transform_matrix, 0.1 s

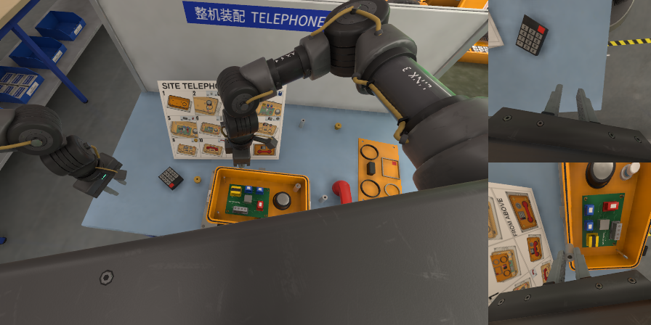R 419 -54 947, 0 0 -100, -99 12 0, 17. L 402 341 932, 0 0 -100, -83 55 0, 28. Base. Camera 112 -10 1558, 44 -8 -90, -17 -99 0
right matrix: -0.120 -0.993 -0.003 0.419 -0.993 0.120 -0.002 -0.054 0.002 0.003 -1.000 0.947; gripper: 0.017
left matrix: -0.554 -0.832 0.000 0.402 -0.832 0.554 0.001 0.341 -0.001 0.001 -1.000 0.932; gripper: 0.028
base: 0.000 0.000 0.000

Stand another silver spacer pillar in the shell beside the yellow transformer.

right matrix: -0.248 -0.969 -0.003 0.407 -0.969 0.248 0.003 -0.005 -0.002 0.003 -1.000 0.944; gripper: 0.008
